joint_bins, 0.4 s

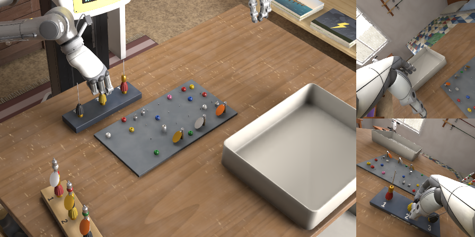R joints 56 80 -40 123 -106 67 -125, 529 -226 72, 0 17 -98, 99 13 2, 1, tips 18 39 122, 19 64 124, 7 48 72, -10 45 64. L joints 99 54 -56 100 77 -98 65, 678 135 323, 0 0 -100, -100 0 0, 104, tips 9 10 133, 25 -112 135, 6 -113 135, -11 -113 131. Torso joints 572. Camera 1686 -809 1203, -58 43 -69, 56 83 5

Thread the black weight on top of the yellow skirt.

128 128 128 128 128 128 128 5 128 124 128 128 133 130 128 128 128 128 128 128 128 128 128 128 128 128 128 255 128 128 128 128 128 128 128 128 128 128 128 128 128
